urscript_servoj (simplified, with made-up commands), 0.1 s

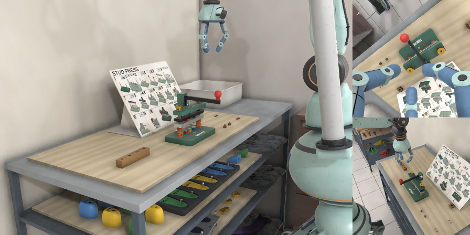R joints -3 -9 105 -1 73 -21, 360 18 359, 3 0 -100, 91 42 3, 36, tips 0 -26 146, 23 13 147, -22 13 147. Torso joints 249. Base. Camera -269 1158 441, 55 -80 -25, -83 -56 -3
servoj([-0.0585, -0.1510, 1.8358, -0.0162, 1.2661, -0.3725])
rq_move(191)
set_thumb([0.000, -0.026, 0.146])
set_index([0.023, 0.013, 0.147])
set_middle([-0.022, 0.013, 0.147])
set_torso([0.249])
set_base([0.000, 0.000, 0.0000])

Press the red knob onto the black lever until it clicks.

halt
